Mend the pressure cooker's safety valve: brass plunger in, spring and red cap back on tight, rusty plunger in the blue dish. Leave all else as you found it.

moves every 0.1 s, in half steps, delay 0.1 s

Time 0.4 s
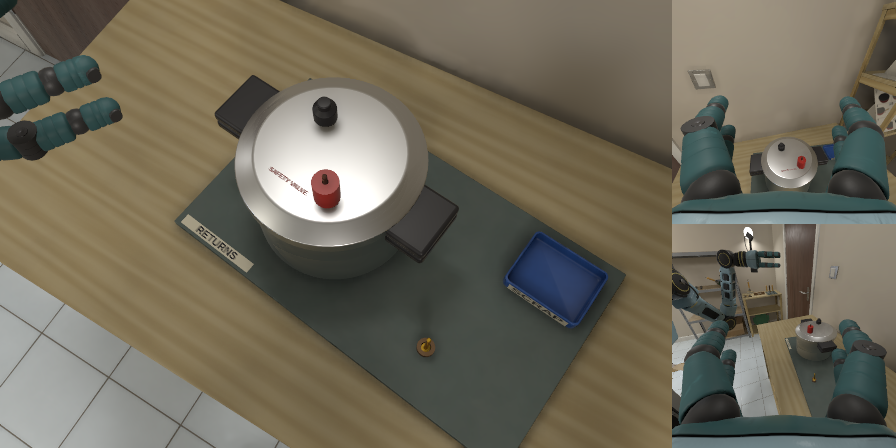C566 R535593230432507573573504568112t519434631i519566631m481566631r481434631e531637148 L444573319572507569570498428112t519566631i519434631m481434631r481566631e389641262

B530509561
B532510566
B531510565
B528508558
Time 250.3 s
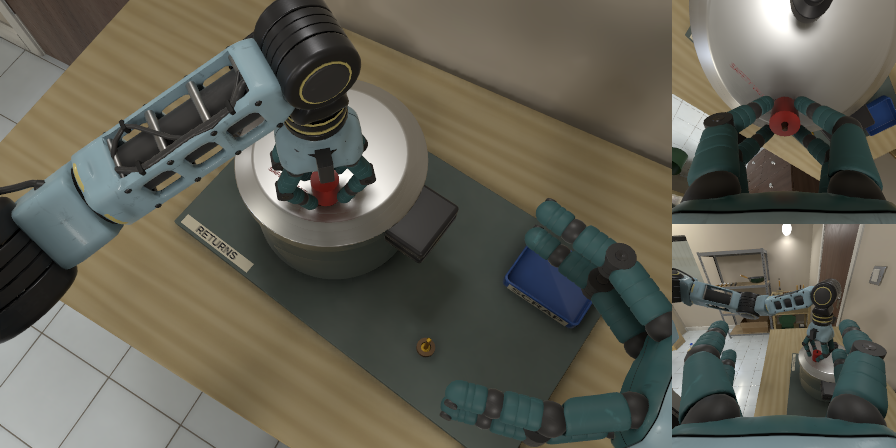C566 R522593277414507551551504586112t519434631i519566631m481566631r481434631e542637196 L489649329500600500598500519019t519517631i519483631m481482631r481517631e425612291

Lt500495500i500505500m500505500
Lt500500501i500505500m500505500r500495500
Lt500501500i500505500m500505500r500495500
Li500501500m500505500r500495500
Li500499500m500505500r500501500
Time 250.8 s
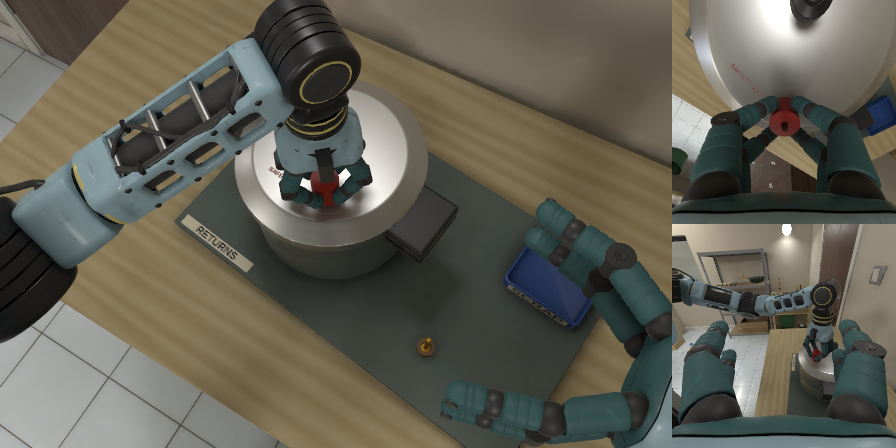C566 R522593277414507551551504586112t519434631i519566631m481566631r481434631e542637196 L489649329500600500598500519012t519516631i519487632m481489631r481512632e425612291

Lm500506500
Lm500506499
Lt500495499i500508497m500507497r500491497
Lt500491497i500515494m500513493r500484494
Lt500488495i500519491m500518490r500480491
hold
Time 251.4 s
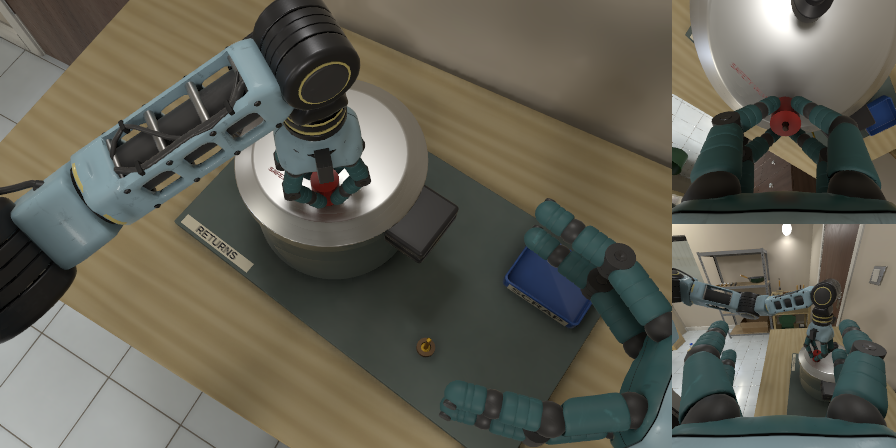C566 R522593277414507551551504586112t519434631i519566631m481566631r481434631e542637196 L489650329500600500598500519007t519513630i519490631m481493631r481510631e425612291

Lt500494498i500512495m500511495r500488495
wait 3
Lt499495498i500511495
Lt499498499i500507497m500506497r500493497
Lt499502500i500499499m500496499r500501499
Lt499505501i500493500m500490500r500507500
Lt500505501i500493500m500490500r500508500
Lt500505501i500493501m500490501r500508501
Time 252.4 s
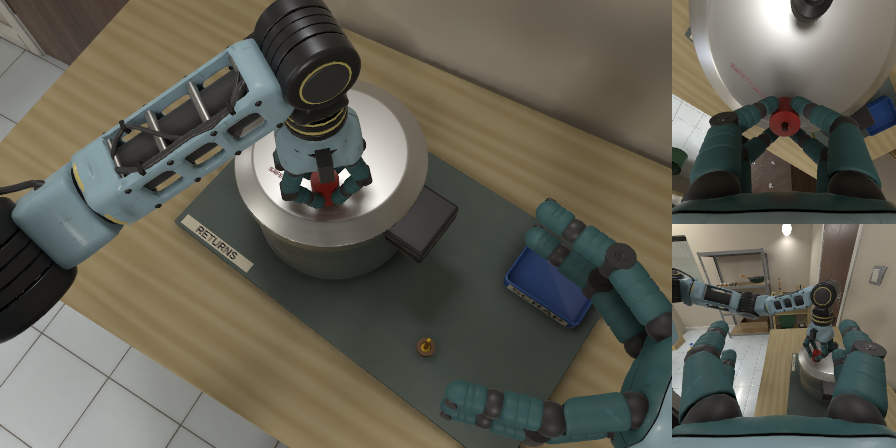C566 R522593277414507551551504586112t519434631i519566631m481566631r481434631e542637196 L489649329500600500598500519016t519516631i519485631m481486631r481515631e425612291

Lt500502500i500496500m500495500r500504500
Li500499500m500499500r500501500
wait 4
Lt500495500i500504500m500505500r500495500
hold
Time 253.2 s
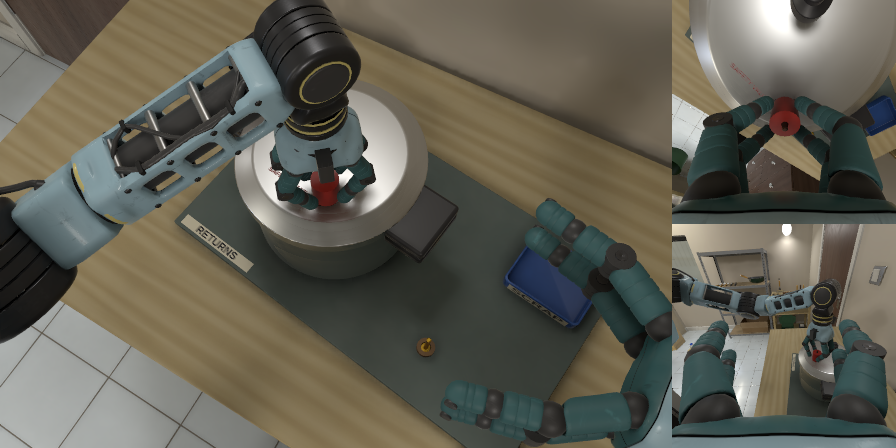C566 R522593277414507551551504586112t519434631i519566631m481566631r481434631e542637196 L489649329500600500598500519019t519517631i519482631m481483631r481517631e425612291

Lt500495500i500504500m500505500r500495500
Lt500501500i500504500m500505500r500495500
Lt500501500i500504500m500505500r500495500
Li500504500m500505500r500498500
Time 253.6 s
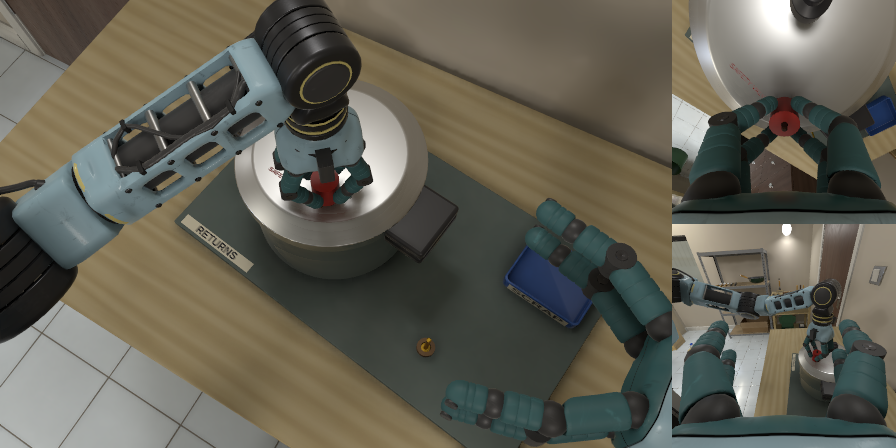C566 R522593277414507551551504586112t519434631i519566631m481566631r481434631e542637196 L489649329500600500598500519012t519516631i519487631m481489631r481512632e425612291

Li500499500m500505500r500501500
Lm500506500
Lt500499499i500502499m500502499r500498499
Lt500494498i500509497m500508496r500490497
Lt500491497i500514495m500513493r500485494
Li500513495
Lt500493497i500512495r500487494
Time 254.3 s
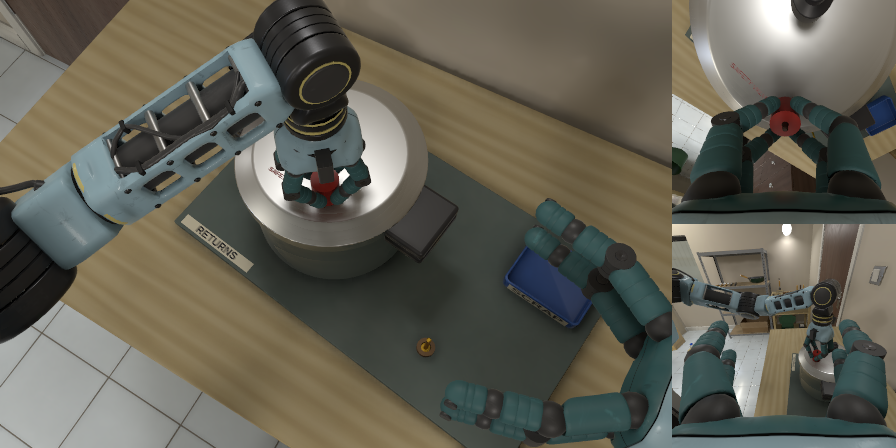C566 R522593277414507551551504586112t519434631i519566631m481566631r481434631e542637196 L489650329500600500598500519006t519512630i519490630m481493631r481510631e425612291

Lm500512494
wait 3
Lr500488495
Lt499497499i500507497m500507497r500493497
Lt499502500i500499499m500497499r500501499
Lt499505501i500493500m500490500r500507500
Lt500505501i500493500m500490500r500508500
Lt500505501i500493501m500490501r500508501
Li500497501m500496501r500504501
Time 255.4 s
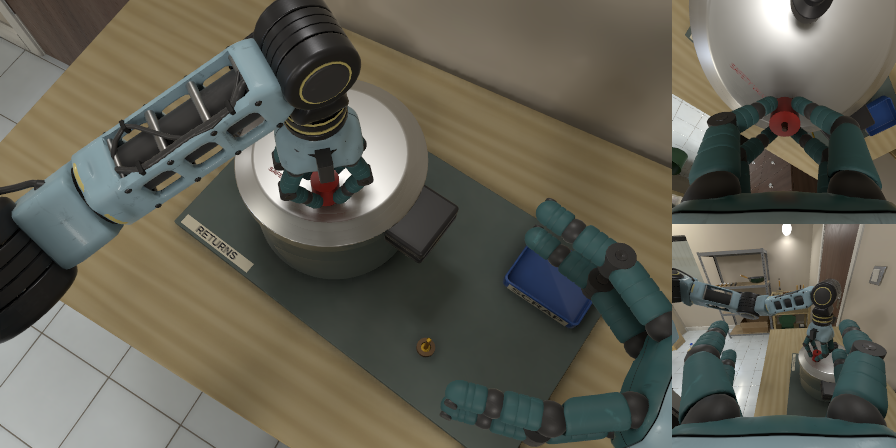C566 R522593277414507551551504586112t519434631i519566631m481566631r481434631e542637196 L489649329500600500598500519017t519517631i519484630m481484631r481516631e425612291

Lt500501500r500501500
Lm500501500
Lt500499500r500499500
Lt500495500i500505500m500506500r500495500
hold
Lt500495500i500505500m500505500r500495500
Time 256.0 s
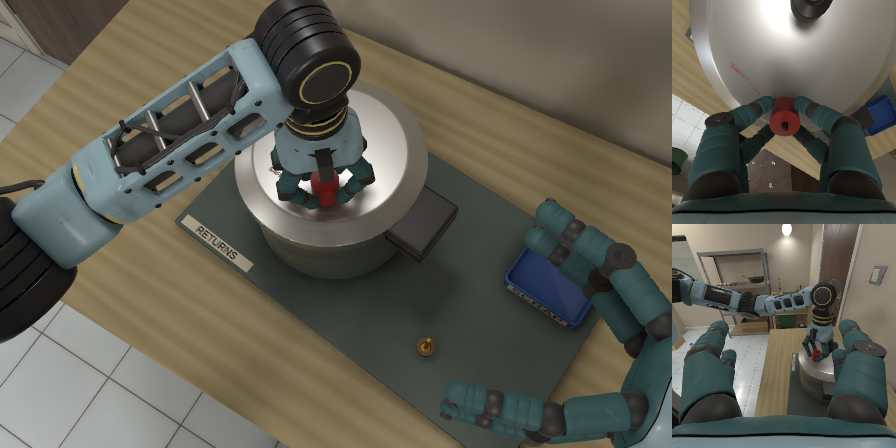C566 R522593277414507551551504586112t519434631i519566631m481566631r481434631e542637196 L489649329500600500598500519015t519515631i519484631m481485631r481515631e425612291

Lt500495500i500505500m500506500r500495500
Lt500495500i500505500m500506500r500495500
Lt500494500i500501500m500506500r500499500
Lt500494499m500507499
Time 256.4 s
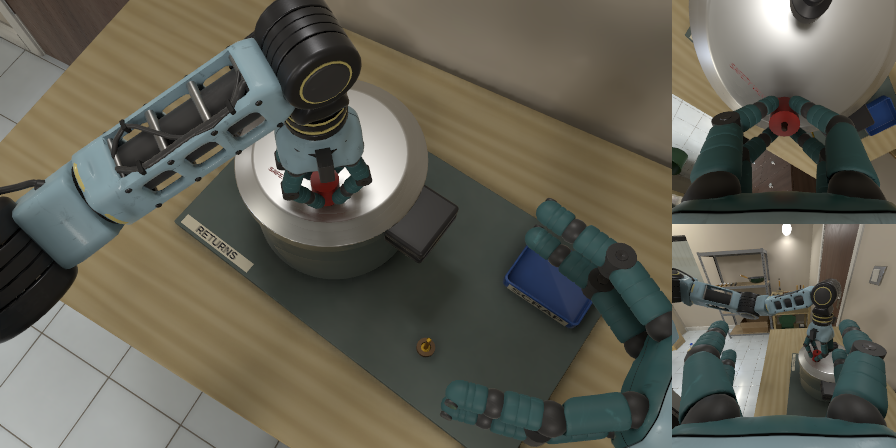C566 R522593277414507551551504586112t519434631i519566631m481566631r481434631e542637196 L489649329500600500598500519009t519512632i519487632m481489632r481512632e425612291

Lt500492499
Lt499495498i500506498m500506497r500494498
Lt499491496i500513495m500512494r500488495
Lt499488493i500519491m500518490r500482492
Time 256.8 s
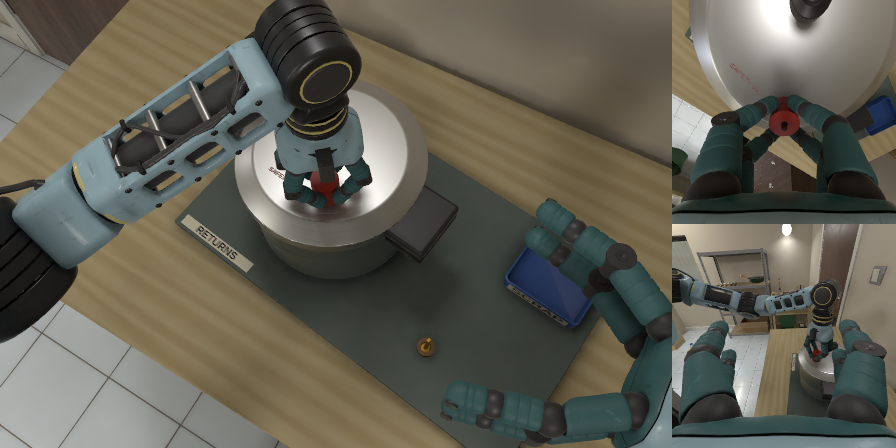C566 R522594277414507551551504586112t519434631i519566631m481566631r481434631e542637195 L489649329500600500598500519006t519510632i519488631m481491632r481511631e425612291

Lt499487493i500519491m500519490r500482491
Lt499491496i500513495m500513494r500488495
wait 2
Li500513494
hold
Lt499495498i500508496m500508496r500493497
Lt499503499i500499499m500498499r500501499
Lt499508500i500493500m500491500r500507500
Lt499508500i500493500m500490500r500508500
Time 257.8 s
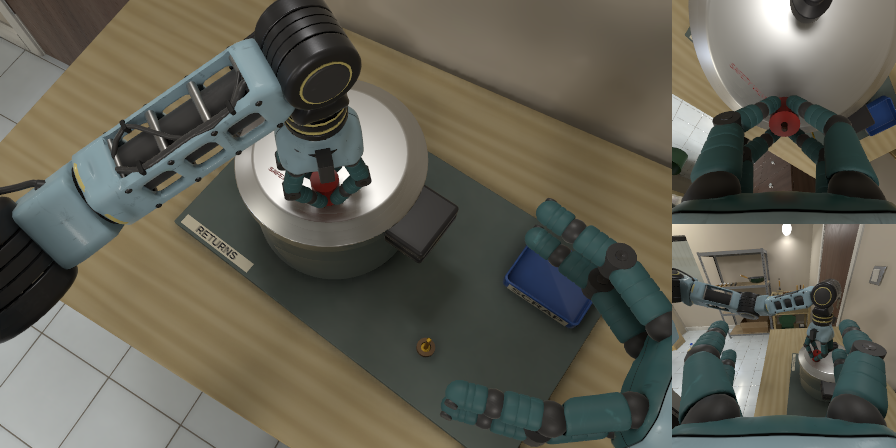C566 R522593277414507551551504586112t519434631i519566631m481566631r481434631e542637196 L489650329500600500598500519007t519512631i519488631m481491631r481511631e425612291

Lt499507500i500493500m500490500r500508500
Li500497500m500495500r500504500
Lt500501500m500499500r500501500
Lt500499500
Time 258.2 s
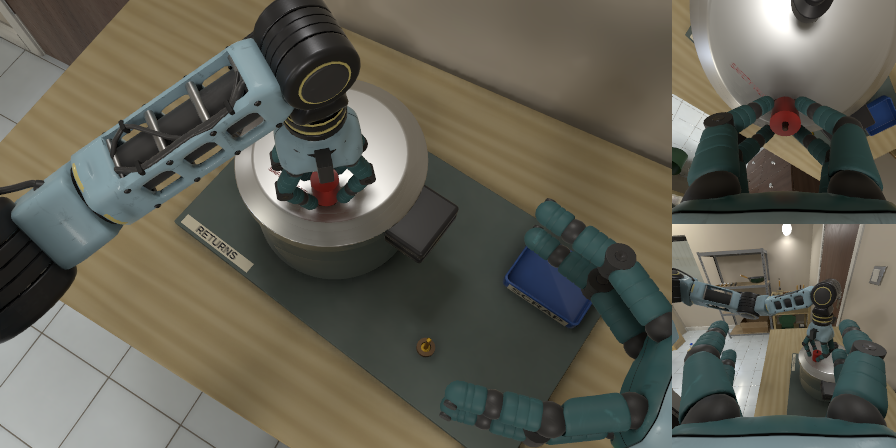C566 R522593277414507551551504586112t519434631i519566631m481566631r481434631e542637196 L489650329500600500598500519021t518519631i519482631m481481631r481519631e425612291

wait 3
Lt500496500i500504500m500505500r500496500
hold
Lt500496500i500504500
Lt500501500i500504500m500505500r500496500
L498498498i500504500m500505500
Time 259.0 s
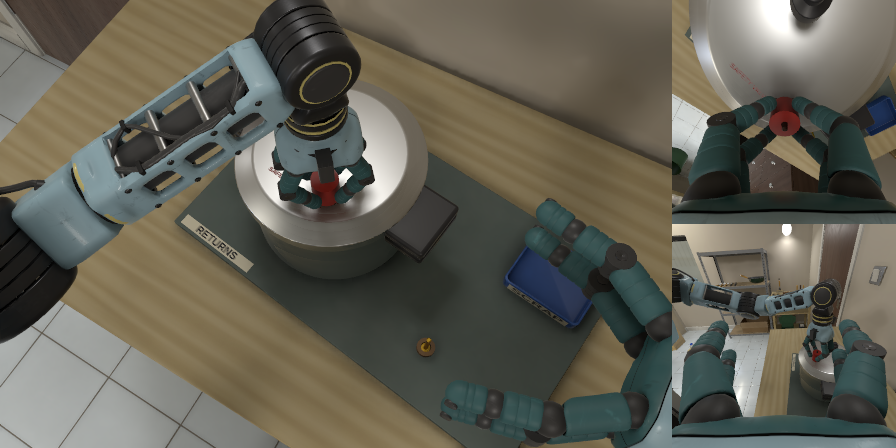C566 R522593277414507551551504586112t519434631i519566631m481566631r481434631e542637196 L489649329500600500598500519014t518516631i519486631m481487631r481514631e425612291

Li500504500r500496500
Li500499500m500505500r500496500
Li500499500m500505500r500501500
Lm500506500
Lt500498500i500505499m500505498r500496499
Lt500493498i500512496m500511495r500489496
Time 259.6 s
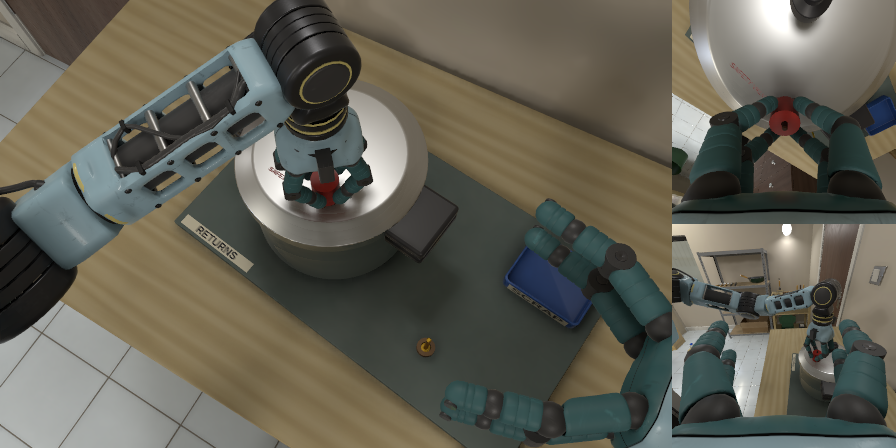C566 R522593277414507551551504586112t519434631i519566631m481566631r481434631e542637196 L489649329500600500598500519014t518517631i519487631m481491632r481513631e425612291

Lt500489496i500517493m500517491r500482493
Lt500489495i500517492m500517490r500483492
Lt500492497i500515493m500515492r500486494
Lt500492496i500516492m500516491r500485492
Lt500492497
hold
Lr500485493
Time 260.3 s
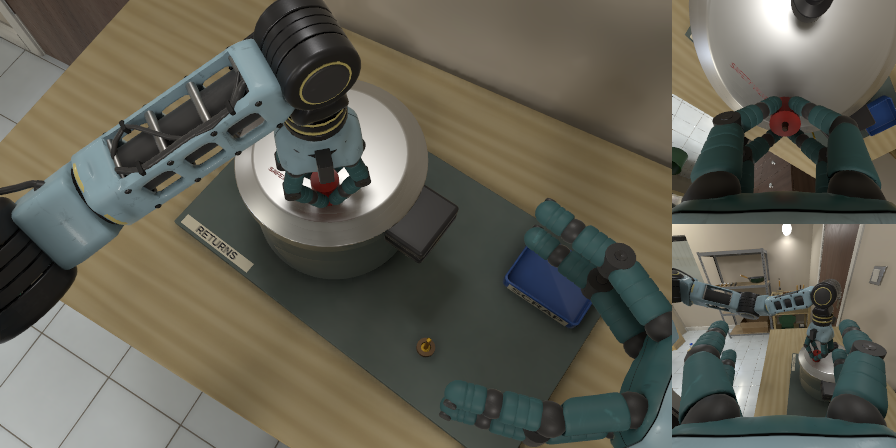C566 R522593277414507551551504586112t519434631i519566631m481566631r481434631e542637196 L489650329500600500598500519005t519512629i519490630m481494630r481509630e425612291

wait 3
Lt499495498i500513494m500513493r500487494
Lt499499500i500505497m500503497r500495498
Lt499504501i500496500m500493500r500505500
Lt499506502i500493501m500489501r500508501
Lt500506502i500493501m500489501r500509501
Lt500505501i500493501m500491501r500507501
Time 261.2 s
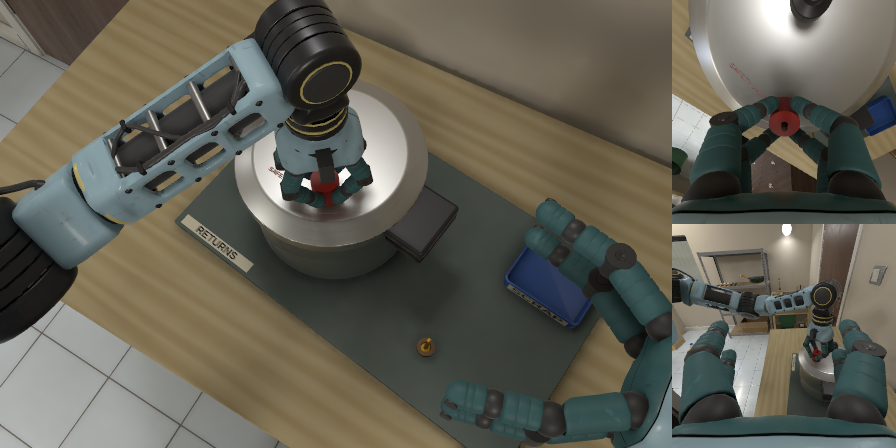C566 R522593277414507551551504586112t519434631i519566631m481566631r481434631e542637196 L489649329500600500598500519015t518516631i519485631m481486631r481514630e425612291

Lt500501500i500497500m500497500r500503500
hold
Li500501500m500502500r500499500
hold
Lm500501500
hold
Lt500495500i500505500m500506500r500495500
hold
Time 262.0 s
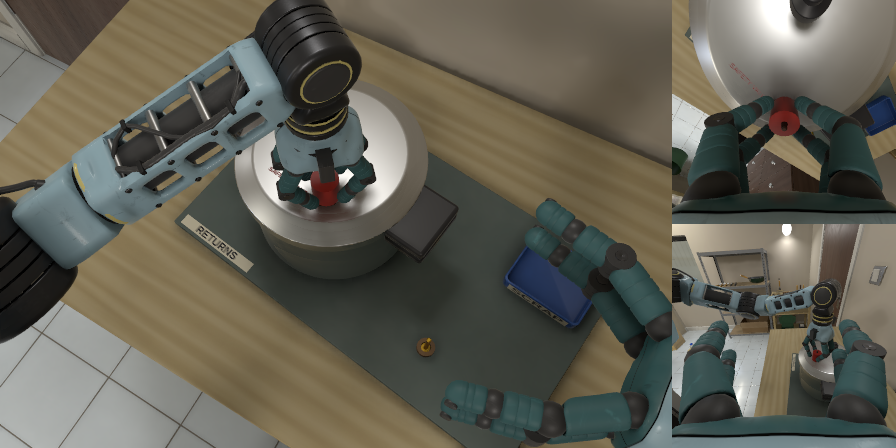C566 R522593277414507551551504586112t519434631i519566631m481566631r481434631e542637196 L489649329500600500598500519020t519518631i519482631m481482631r481518631e425612291

Lt500495500i500505500m500506500r500495500
Lt500499500i500505500m500506500r500495500
Li500506500m500506500r500495500
Li500500499m500506500r500499500
Lt500498499i500502499m500505499r500499499
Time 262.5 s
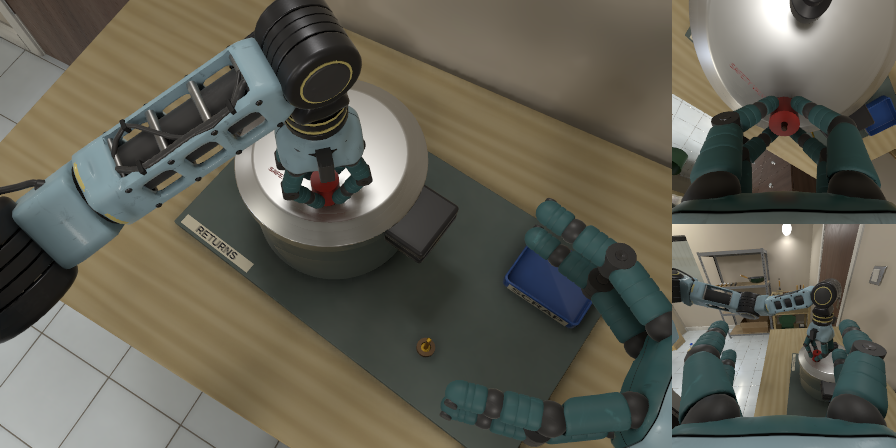C566 R522593277414507551551504586112t519434631i519566631m481566631r481434631e542637196 L489649329500600500598500519012t519515632i519487632m481490632r481512632e425612291

Lt500494498i500509497m500508496r500492497
Lt500489496i500516494m500515493r500485494
Lt500487495i500520491m500519490r500481491
Li500518491
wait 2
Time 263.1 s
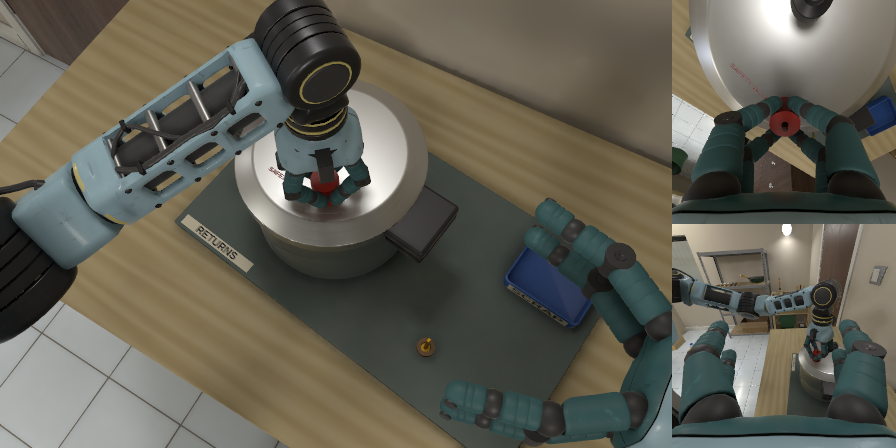C566 R522593277414507551551504586112t519434631i519566631m481566631r481434631e542637196 L489650329500600500598500519004t519510630i519490631m481493631r481509630e425612291

hold
Lt499491496m500516491r500484492
Lt499495497i500511494m500510494r500489495
Lt499502499i500500498m500498498r500500498
Lt499507501i500493500m500491500r500507500
Lt499507502i500492501m500490501r500508501
Lt500506502i500492501m500490501r500508502
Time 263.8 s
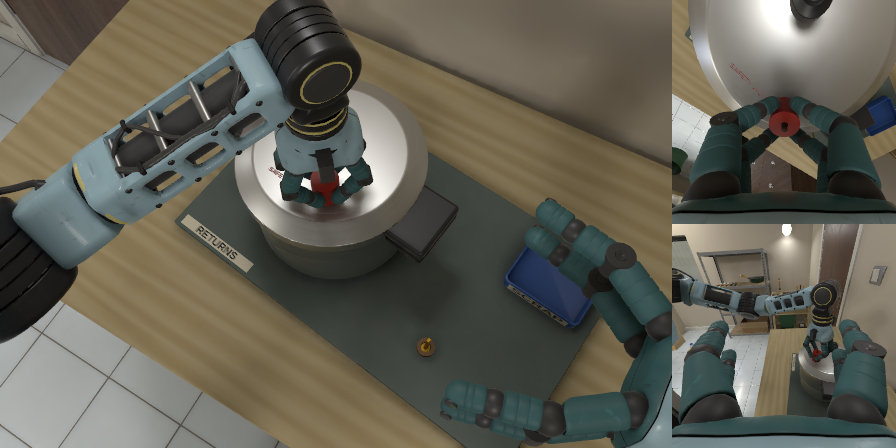C566 R522593277414507551551504586112t519434631i519566631m481566631r481434631e542637196 L489649329500600500598500519015t519516631i519485631m481486631r481514630e425612291

Li500495501m500494501r500505501
Lt500501500i500499500m500499500r500502500
Lt500499500
Lr500499500
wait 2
Lt500494500i500505500m500505500r500495500
Lr500494500
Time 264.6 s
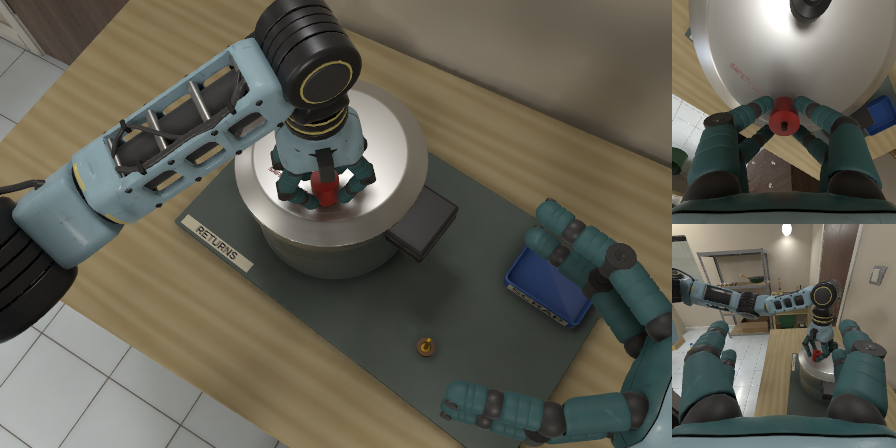C566 R522593277414507551551504586112t519434631i519566631m481566631r481434631e542637196 L489649329500600500598500519020t519517632i519482631m481482631r481518631e425612291

Lt500493499i500505500m500505500r500494500
Lt500499499i500505500m500505500r500494500
Li500505500m500505500r500494500
Li500501500m500506500r500499500
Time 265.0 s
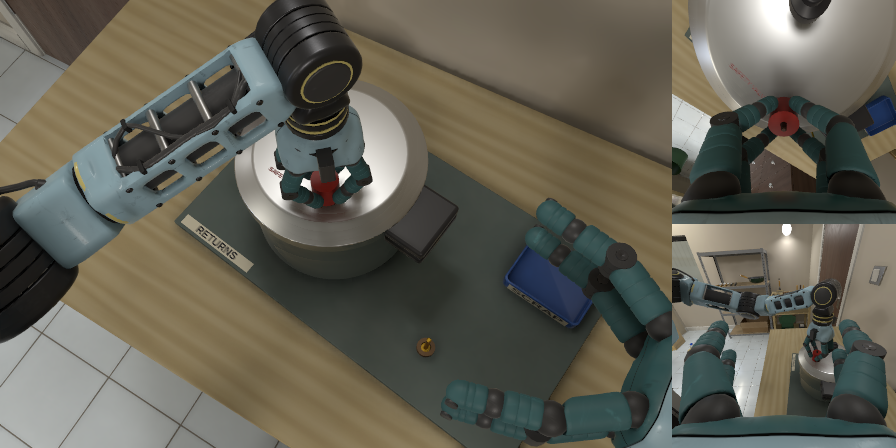C566 R522593277414507551551504586112t519434631i519566631m481566631r481434631e542637196 L489649329500600500598500519010t519514631i519487632m481489632r481511632e425612291

Li500500499m500506499r500500499
Lm500507499
Lt500497499i500506498m500506498r500492498
Lt500492497i500513496m500511495r500486495
Lt500491496i500515494m500513493r500484493
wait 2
Lm500512494r500486494
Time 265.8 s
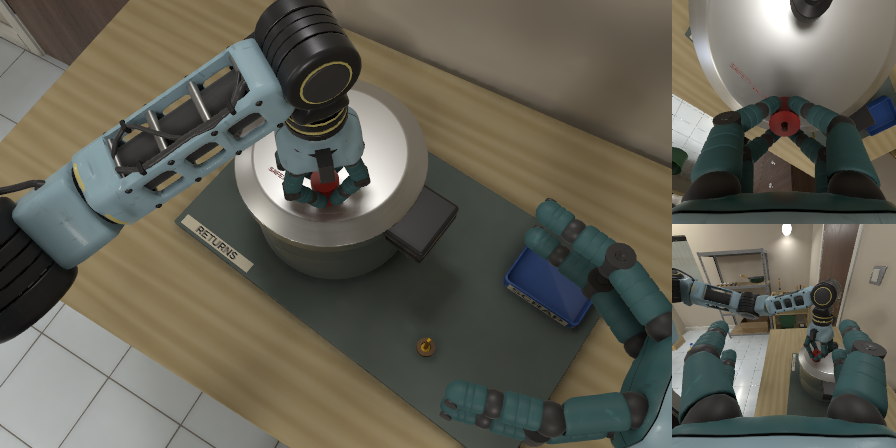C566 R522593277414507551551504586112t519434631i519566631m481566631r481434631e542637196 L489650329500600500598500519005t519511630i519490631m481492631r481509631e425612291

Lt499493498m500513494
Li500514494r500485493
Lt499493497
Lm500514493
Lt499492497i500515494r500484493
Lt499494498i500513495m500512494r500486494
Lt499499499i500505497m500503497r500495497
Lt500505500i500496499m500494499r500505499
Lt500507501i500493500m500491500r500509500
Lt500506501i500493500m500490500r500509500
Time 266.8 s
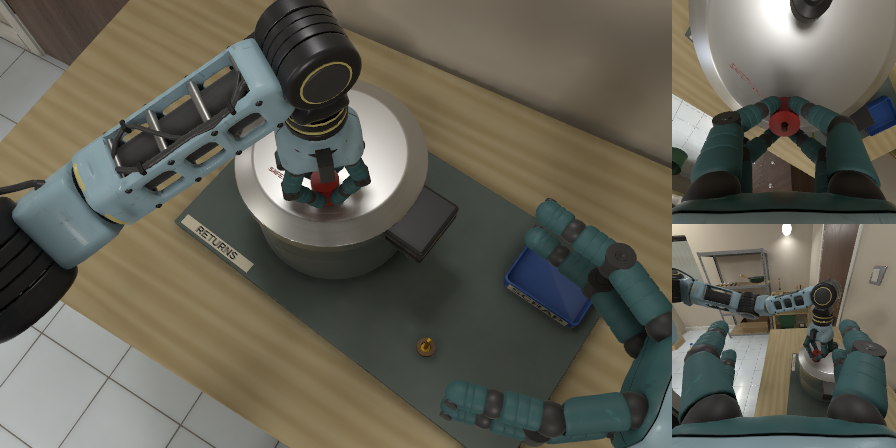C566 R522593277414507551551504586112t519434631i519566631m481566631r481434631e542637196 L489650329500600500598500519010t519514630i519487630m481489630r481511631e425612291

Lt500504501i500493501m500492501r500508501
Lt500501500i500497500m500497500r500502500
Li500499500
Li500501500m500501500
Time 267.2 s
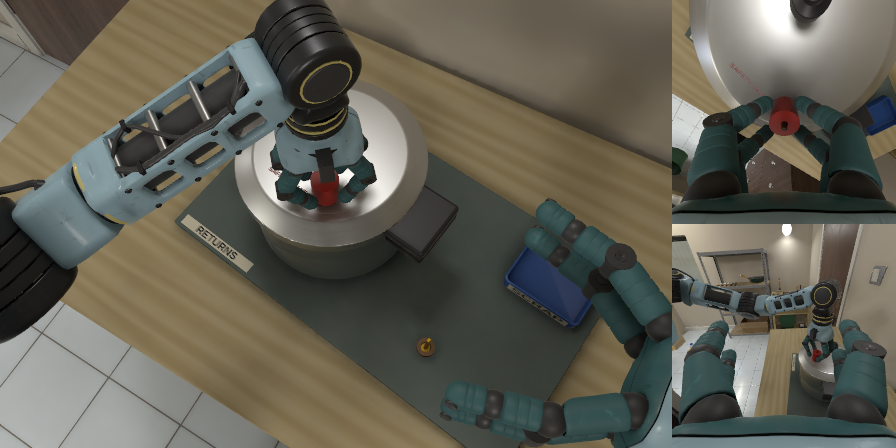C566 R522593277414507551551504586112t519434631i519566631m481566631r481434631e542637196 L489649329500600500598500519020t519518631i519482631m481482631r481519631e425612291

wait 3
Lt500495500i500505500m500504500r500495500
hold
Lt500495500i500505500m500504500r500495500
Lt500495500i500505500m500504500r500495500
Lt500495500i500505500m500504500r500495500
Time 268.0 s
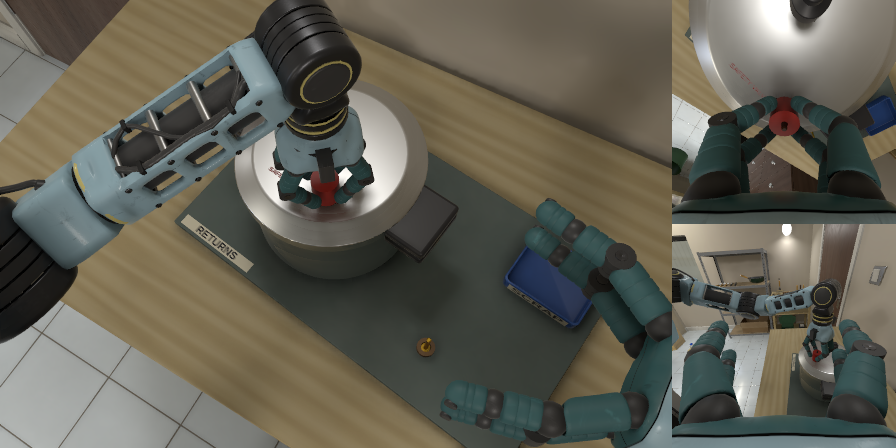C566 R522593277414507551551504586112t519434631i519566631m481566631r481434631e542637196 L489649330500600500598500519010t519513631i519487631m481486631r481513631e425612291

Lt500495500i500499500m500504500r500495500
Lt500494500m500504501r500501500
Lt499493499m500505500
Lm500506500
Lm500507499
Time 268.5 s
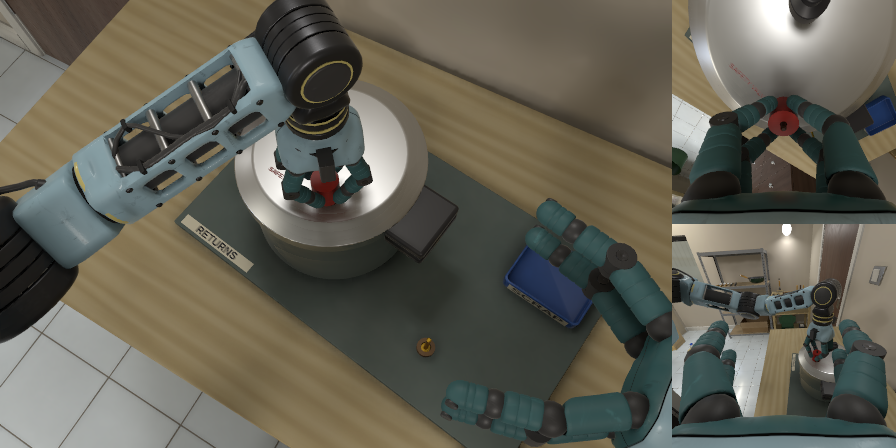C566 R522594277414507551551504586112t519434631i519566631m481566631r481434631e542637195 L489649330500600500598500519008t519509632i519485631m481489632r481513632e425612291

Lt499493497i500507497m500508496r500492497
Lt499488494i500514494m500515492r500485494
Lt499484492i500519491m500520489r500480491
Lt499485493i500517493m500519490
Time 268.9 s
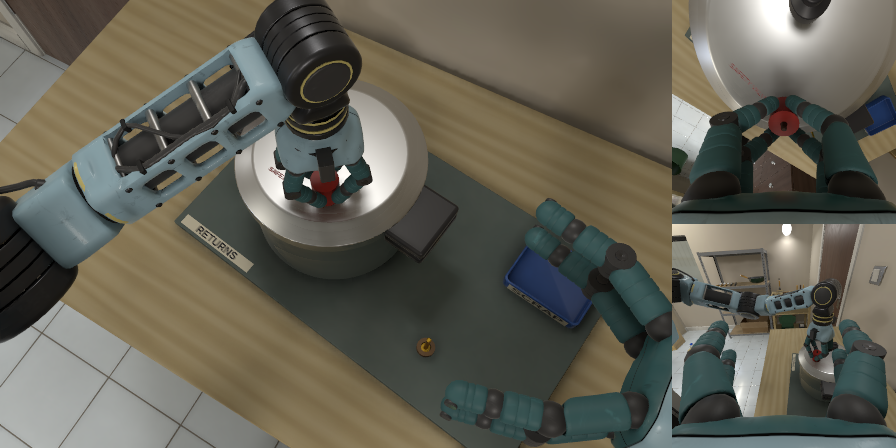C566 R522594277414507551551504586112t519434631i519566631m481566631r481434631e542637195 L489649330500600500598500519003t519508632i519489630m481491631r481510630e425612291

hold
Lt499487494m500518491r500484492
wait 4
Lt499493496i500510495m500511494r500490495
Lt499503499i500501499m500500498r500500499
Lt499510500i500494501m500492500r500508501
Lt499510500i500493501m500491500r500508501
Lt499509500i500492501m500490501r500508501
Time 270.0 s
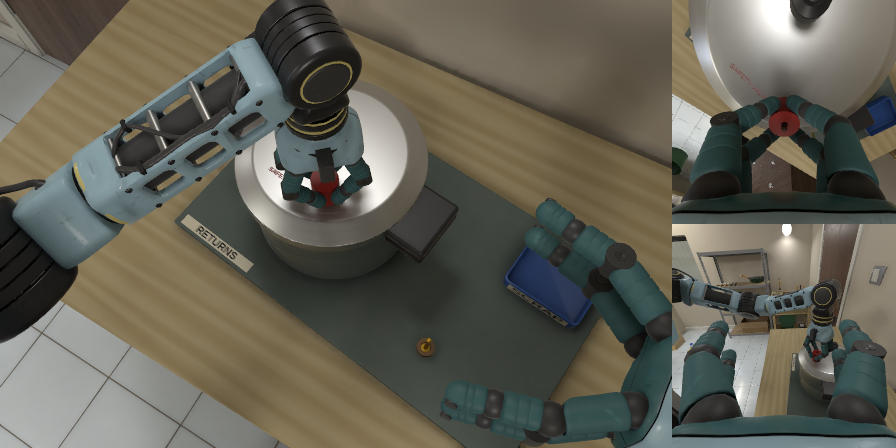C566 R522593277414507551551504586112t519434631i519566631m481566631r481434631e542637196 L489649329500600500598500519010t519513631i519487630m481488631r481513631e425612291

Lt499506500i500495501m500494500
Lt499501500i500499500m500498500r500501500
Lt500499500m500501500
Lt500498500
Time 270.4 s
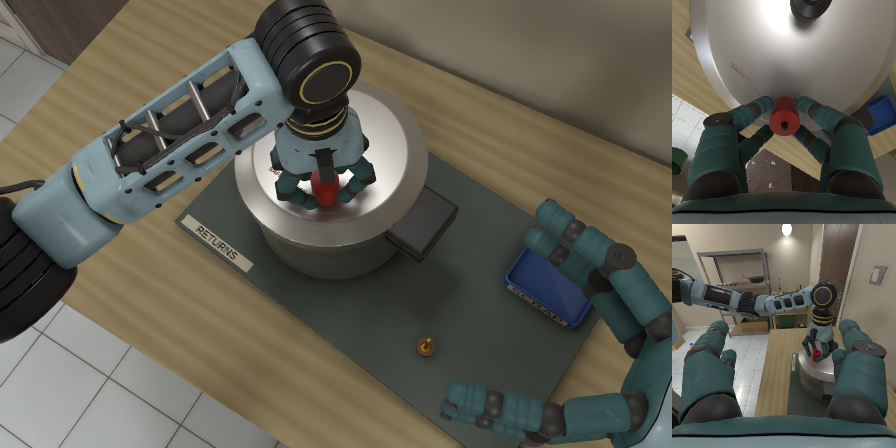C566 R522593277414507551551504586112t519434631i519566631m481566631r481434631e542637196 L489649329500600500598500519020t518518631i519482631m481482631r481518631e425612291

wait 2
Lt500495500i500505500m500505500r500495500
hold
Lt500495500i500505500m500505500r500495500
Lt500501500i500505500m500505500r500495500
Li500505500m500505500r500495500
Li500499500m500505500r500494500
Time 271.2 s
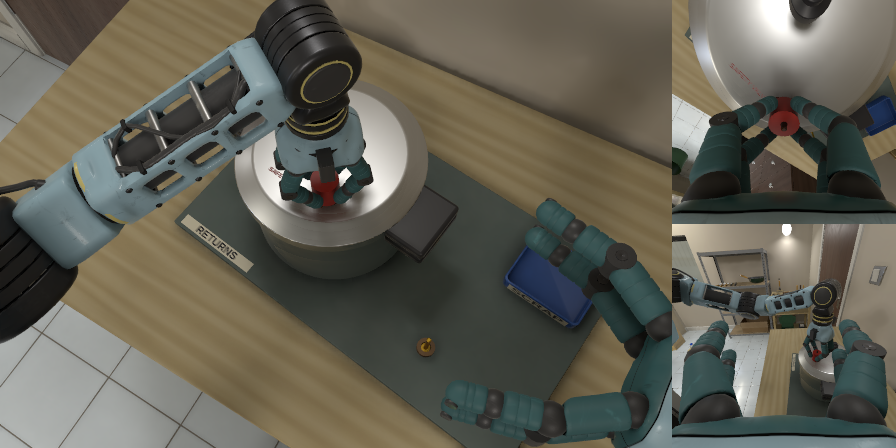C566 R522593277414507551551504586112t519434631i519566631m481566631r481434631e542637196 L489649329500600500598500519012t519515631i519487631m481488631r481512631e425612291

Li500499500m500506500r500499500
Lm500506499r500500499
Lt500498500i500504499m500504499r500494498
Lt500493498i500511496m500510495r500487495
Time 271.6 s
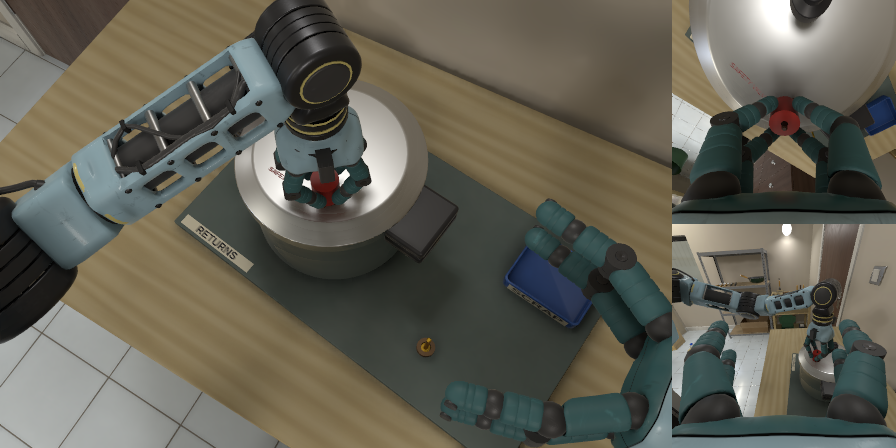C566 R522593277414507551551504586112t519434631i519566631m481566631r481434631e542637196 L489649329500600500598500519013t519516631i519487631m481491632r481512632e425612291

Lt500489496i500517493m500516492r500481492
Lm500516492r500483492
Lt500494498i500512495m500512494r500487494
Lt500495498
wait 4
Lt499498499i500507497m500506497r500492496
Lt499502500i500499499m500497499r500502499
Lt499505501i500494500m500490500r500508500
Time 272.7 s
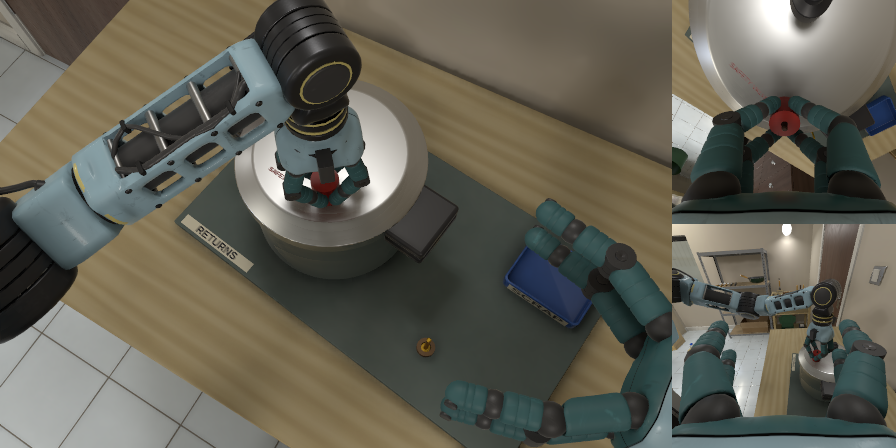C566 R522593277414507551551504586112t519434631i519566631m481566631r481434631e542637196 L489650329500600500598500519008t519513630i519489631m481492631r481509631e425612291

Lt500505501i500493500m500490500r500509500
Lt500505501i500493500m500490500r500508500
Li500497500m500495500r500504500
Lt500501500m500499500r500501500
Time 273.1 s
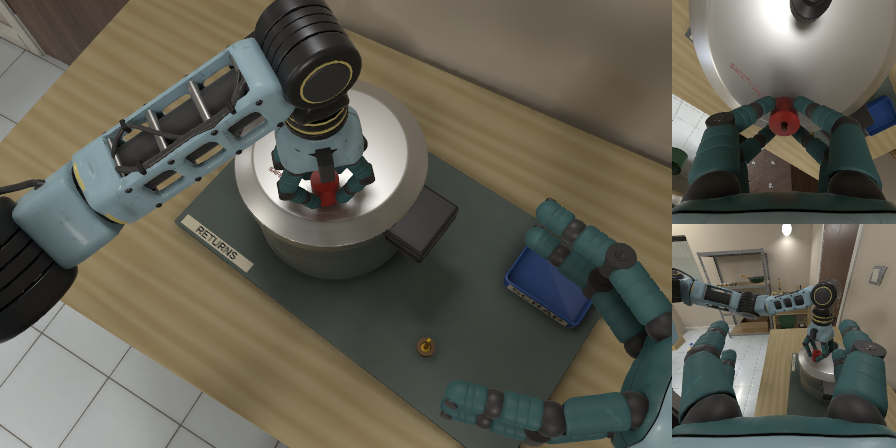C566 R522593277414507551551504586112t519434631i519566631m481566631r481434631e542637196 L489649329500600500598500519020t519518631i519482631m481482631r481518631e425612291

Lt500499500
Lt500499500
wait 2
Lt500495500i500504500m500504500r500495500
hold
Lt500495500i500504500m500504500r500495500
Lt500500499i500504500m500504500r500495500
